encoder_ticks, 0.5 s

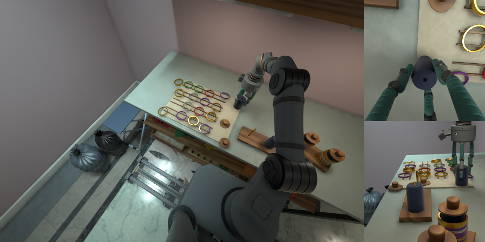R joints 16 -38 63 57 -20 70 -45, 668 134 66, 0 0 -100, -73 68 0, 54. Torso joints 772. Base. Camera -3 201 788, 43 24 -87, 49 -87 0
2233,1621,2764,2699,1825,2850,1534,54,772,0,0,2048

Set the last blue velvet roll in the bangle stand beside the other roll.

2337,1514,2605,2874,1831,2831,1543,50,772,0,0,2048
